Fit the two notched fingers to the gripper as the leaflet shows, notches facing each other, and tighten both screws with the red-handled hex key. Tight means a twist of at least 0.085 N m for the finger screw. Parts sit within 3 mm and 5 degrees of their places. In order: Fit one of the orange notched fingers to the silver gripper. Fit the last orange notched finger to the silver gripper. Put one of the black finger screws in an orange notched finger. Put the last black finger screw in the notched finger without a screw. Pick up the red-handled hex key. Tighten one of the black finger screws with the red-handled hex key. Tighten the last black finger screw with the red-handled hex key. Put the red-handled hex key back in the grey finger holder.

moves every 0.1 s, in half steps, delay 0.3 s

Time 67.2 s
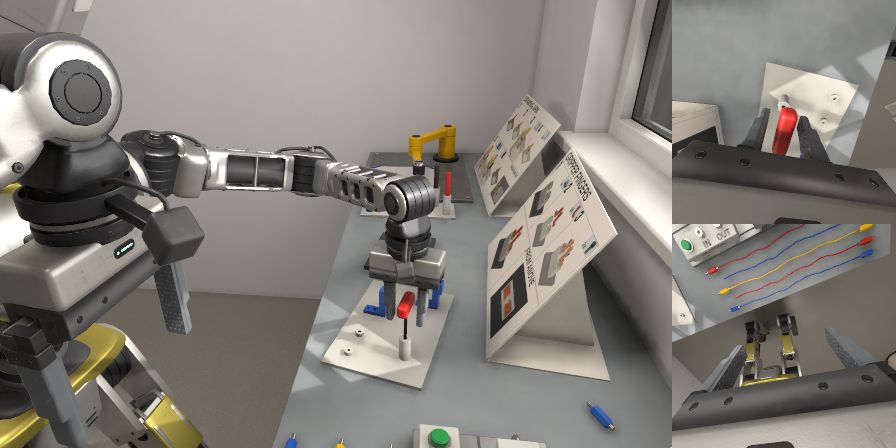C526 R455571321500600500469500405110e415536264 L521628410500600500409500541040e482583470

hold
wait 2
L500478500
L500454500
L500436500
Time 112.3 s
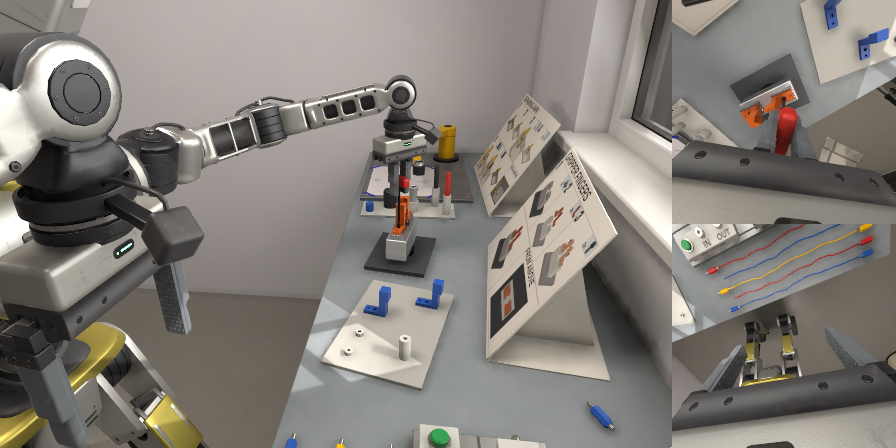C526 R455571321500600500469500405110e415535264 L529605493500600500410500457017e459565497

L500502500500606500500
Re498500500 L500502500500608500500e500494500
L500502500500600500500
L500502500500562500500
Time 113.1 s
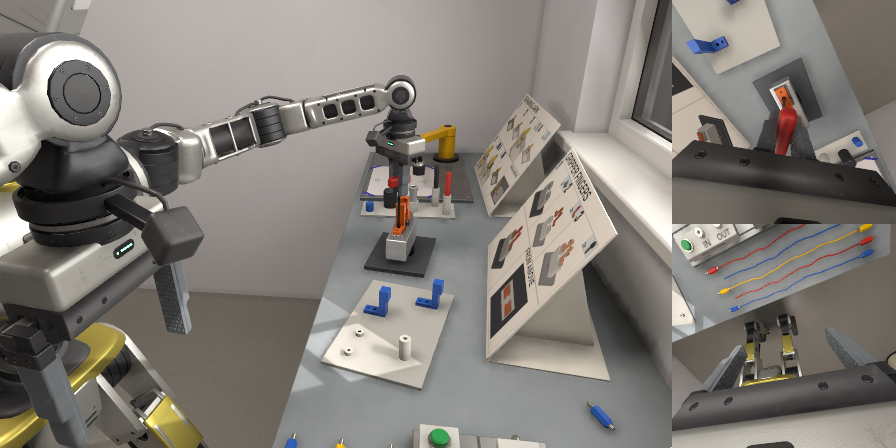C526 R455571321500600500469500405110e415535264 L529605493500600500450500587017e458565497

L500490500500462500500
L500490500500430500500
L500496500500404500500
L500500500500392500500
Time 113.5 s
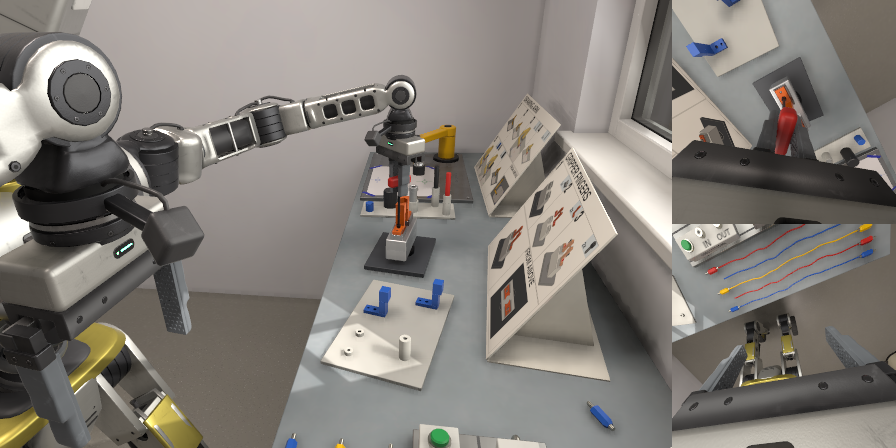C526 R455571321500600500469500405110e415535264 L529605493500600500448500585017e458565497

L500500500500390500500
L500500500500392500500
L500500500500392500500
L500500500500390500500
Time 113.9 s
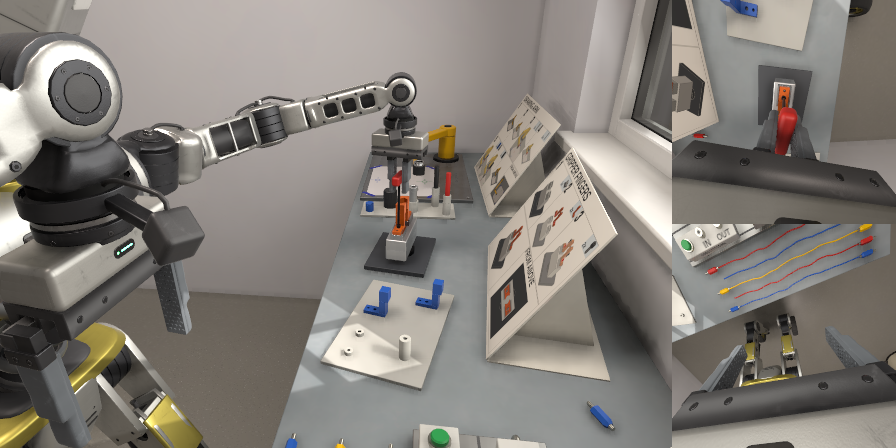C526 R455571321500600500469500405110e415535264 L529604493500600500411500545017e459565497

L500500500500390500500e500496502
L500500500500390500500
L500498500500390500500
L500500500500390500500
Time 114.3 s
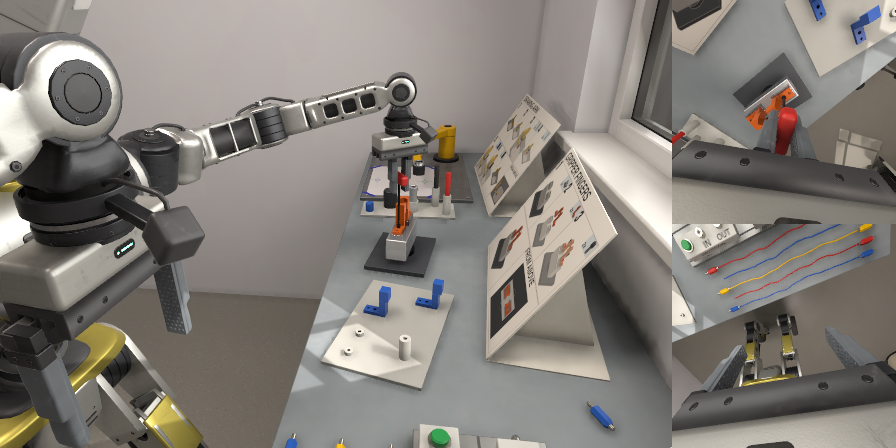C526 R455571321500600500469500405110e415535264 L529604493500600500411500455017e459565496

L500500500500390500500
L500500500500390500500
L500500500500390500500
L500500500500390500500
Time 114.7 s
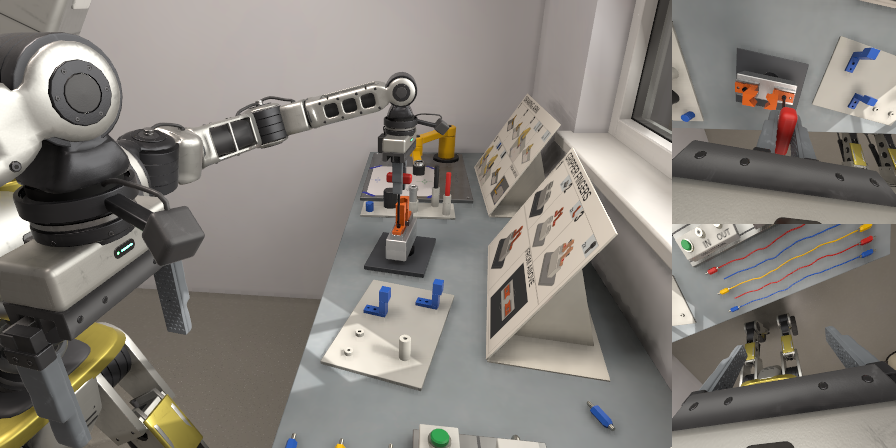C526 R455571321500600500469500405110e415535264 L529604493500600500474500404017e459565496

L500500500500390498500e496496504
L500500500500390498500
L500498500500390500500
L500500500500390500500
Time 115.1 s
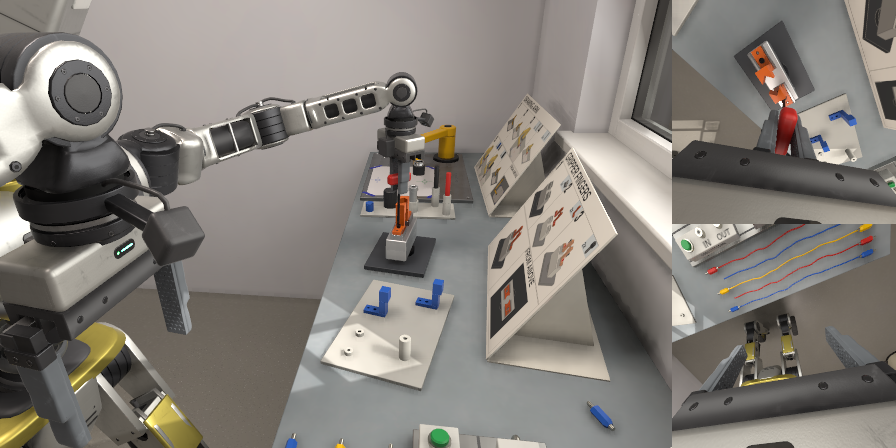C526 R455571321500600500469500405110e415535264 L529604493499600500554500416017e459565496

L500500500500390500500
L500498500500390500500
L500500500500390500500
L500500500500390500500e498496502
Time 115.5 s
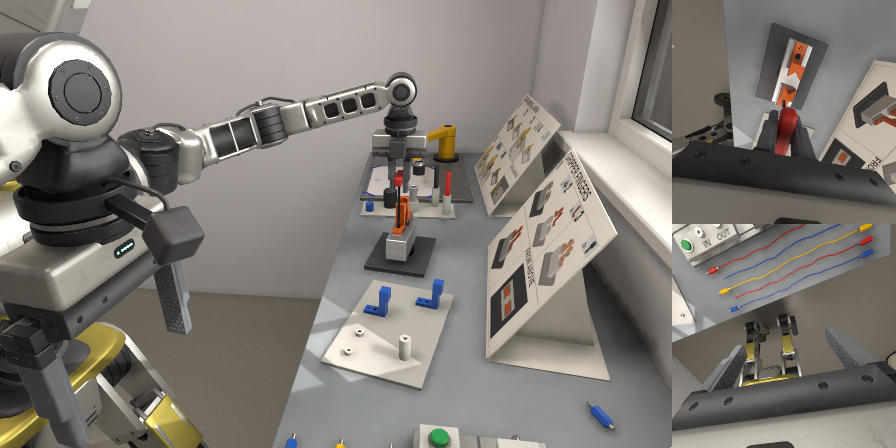C526 R455571321500600500469500405110e415535264 L529604493500600500599500484017e459565496

L500500500500396500500
L500506500500420498500
L500512500500458500500
L500508500500522500500
